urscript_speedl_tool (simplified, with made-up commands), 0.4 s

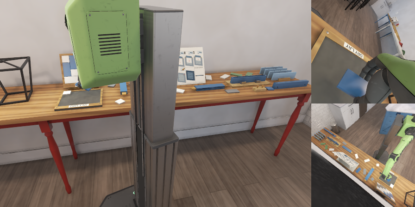R -481 538 1147, -37 92 13, -23 5 -97, 45, tips 15 16 124, 24 76 125, 7 77 125, -10 42 56. Base. Camera 628, 1 51 86, 100 -2 0

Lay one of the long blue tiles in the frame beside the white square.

speedl(in_tool([0.000, 0.000, 0.000, 0.00, 0.00, 0.00]), a=5)
rq_move(174)
set_thumb([0.000, 0.000, 0.000])
set_index([0.000, 0.000, 0.000])
set_middle([0.000, 0.000, 0.000])
set_ring([0.000, 0.000, 0.000])
set_base([0.042, 0.003, 0.343])
